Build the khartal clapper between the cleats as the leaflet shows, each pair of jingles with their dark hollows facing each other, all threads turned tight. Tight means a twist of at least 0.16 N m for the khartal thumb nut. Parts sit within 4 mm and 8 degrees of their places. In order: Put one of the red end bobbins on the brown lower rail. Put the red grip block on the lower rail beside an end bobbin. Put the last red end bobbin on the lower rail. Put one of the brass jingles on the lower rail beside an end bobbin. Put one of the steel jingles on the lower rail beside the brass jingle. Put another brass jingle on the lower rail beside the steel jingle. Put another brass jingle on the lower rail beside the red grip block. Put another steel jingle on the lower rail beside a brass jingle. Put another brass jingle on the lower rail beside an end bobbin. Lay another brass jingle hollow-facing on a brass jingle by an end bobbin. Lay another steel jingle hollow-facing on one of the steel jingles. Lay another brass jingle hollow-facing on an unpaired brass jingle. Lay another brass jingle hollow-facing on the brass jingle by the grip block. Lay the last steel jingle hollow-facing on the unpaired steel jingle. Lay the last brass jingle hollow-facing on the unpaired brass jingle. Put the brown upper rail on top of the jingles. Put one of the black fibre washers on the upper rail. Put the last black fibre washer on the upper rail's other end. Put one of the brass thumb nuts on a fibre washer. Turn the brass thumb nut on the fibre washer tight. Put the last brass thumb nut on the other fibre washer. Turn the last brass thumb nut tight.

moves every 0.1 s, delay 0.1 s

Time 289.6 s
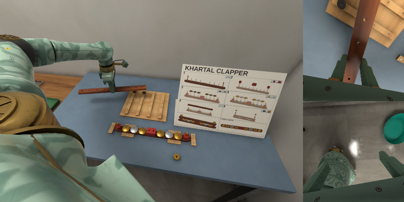C546 R588661141500600499502499400110e566609211 L447622388500600500510500401029e408542332 E543546

L520499473500505500500
L527499464500507500500
L531500459499509500500
L533500456499509500500
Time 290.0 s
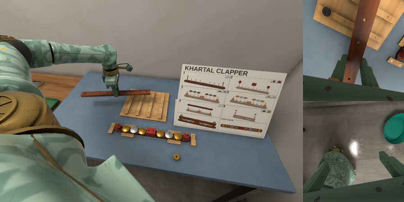C546 R588661141500600499502499400110e566609212 L456622376500600501503501400029e406542331 E543546

L534500455500509500500
L536500456500509499500
L538501458499508499500
L539502461499507500500
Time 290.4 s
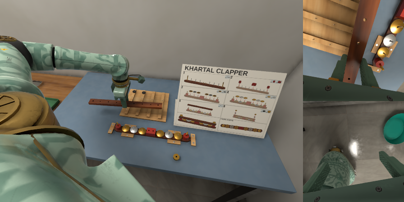C546 R588661142500600499502499400110e566609212 L471622357500600501489501401029e409543333 E543546

L541504462499506500500e528503518
L542505464e536501520
L543505466e539505519
L538505471e536508515
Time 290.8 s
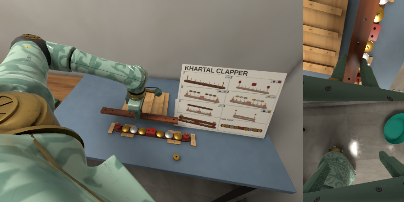C546 R588661141500600499502499400110e566609212 L489624341500600500483500401029e424544341 E543546

L529505478500499499500e531504511
L516502488e518500506
L505500495e506502501
hold
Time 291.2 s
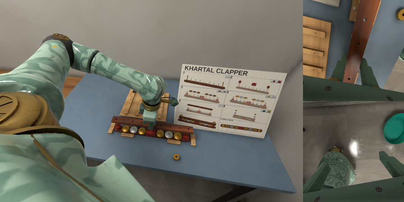C546 R588661141500600499502499400110e566609211 L499626333500600500484500401029e432546344 E543546

hold
hold
hold
L499499500
hold
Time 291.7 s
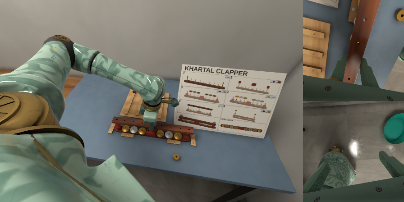C546 R588661142500600499502499400110e566609212 L499627333500600500484500401029e432546344 E543546

hold
hold
L499502500
L498504499
hold
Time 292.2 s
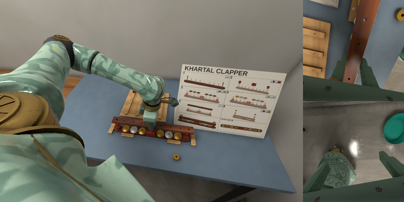C546 R588661142500600499502499400110e566609212 L499627333500600500484500401029e432547344 E543546

hold
L499499500
hold
hold
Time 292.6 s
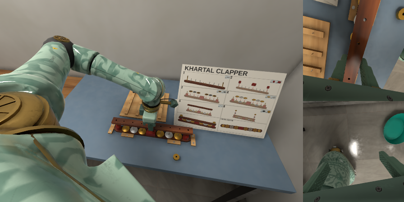C546 R588661142500600499502499400110e566609212 L498628333500600500484500401029e432547344 E543546

hold
L500500499500499500500
L500502499
L500505500
L499506500
L499507500
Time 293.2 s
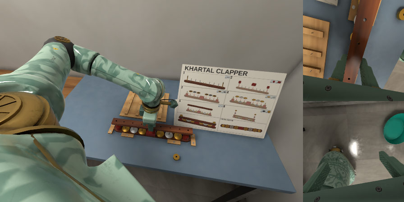C546 R588661142500600499502499400110e566609212 L498629333500600500485500401029e432547344 E543546

L500508500
L500510500
L500511500
L500511500
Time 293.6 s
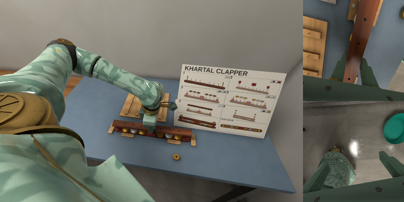C546 R588661142500600499502499400110e566609212 L498634333500600500485500401029e433550344 E543546

L500506500
hold
hold
L500500500500500500521
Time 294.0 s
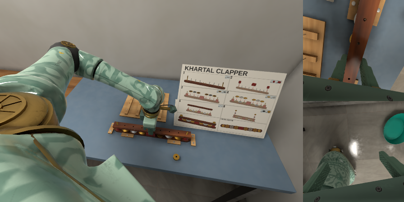C546 R588661142500600499502499400110e566609212 L498636333500600500484500401029e434550344 E543546

hold
hold
hold
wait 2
L500486499500500500490
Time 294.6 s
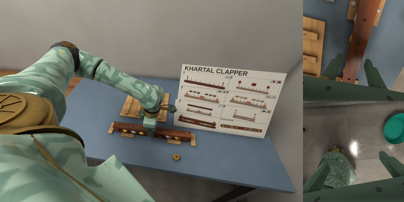C546 R588661142500600499502499400110e566609212 L498636333500600500484500401050e434550344 E543546

L499474501500499500500
L496475510500494500500
L492482519500488500500
L490491525500484500500
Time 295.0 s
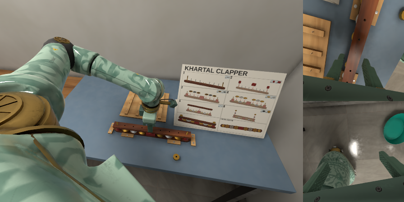C546 R588662142500600499502499400110e566609212 L497627336500600500491500400040e429546343 E543546

L490499527500483500500
L489501529500482500500
L489501529500482500500
L489501529500482500500
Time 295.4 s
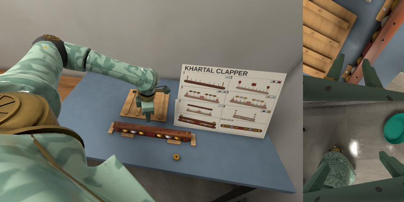C546 R588662142500600499502499400110e566609212 L493626348500600500517500401040e425545342 E543546

L489502529500482500500
L489502529501482500500
L489502528501482500500
L489502528500483500500
